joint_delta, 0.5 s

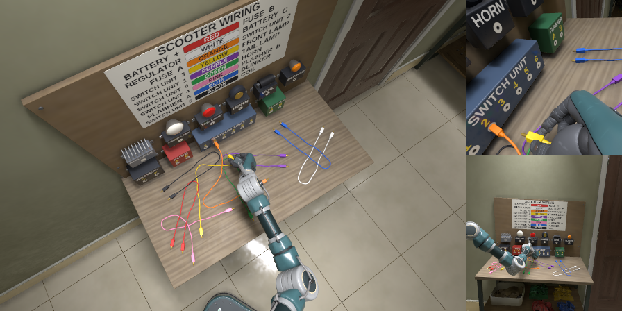R joints -20 43 40 84 27 -50 99, 382 -702 68, 74 -1 -67, -23 -94 -24, 0, tips 19 35 124, 16 56 125, 7 45 63, -10 43 56, -22 42 51. Torso joints 739. Base. Camera 194 -386 1127, 17 -29 -94, -86 -50 0

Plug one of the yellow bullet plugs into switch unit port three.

R697505420360330435639500t501526489i505474487r500500500l501499501 B500500500
